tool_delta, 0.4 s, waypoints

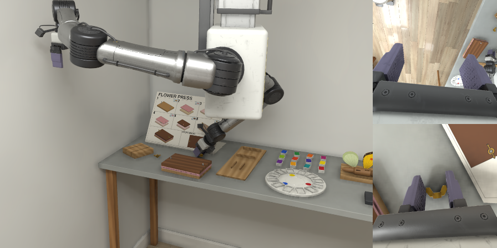R 78 748 1869, -44 78 44, 72 1 70, 35. L -421 213 1388, -3 100 7, 40 -5 92, 94. Base. Camera 774, 0 30 95, 100 -1 0

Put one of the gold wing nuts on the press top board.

R497499500508514491498 L500500501 B499500500
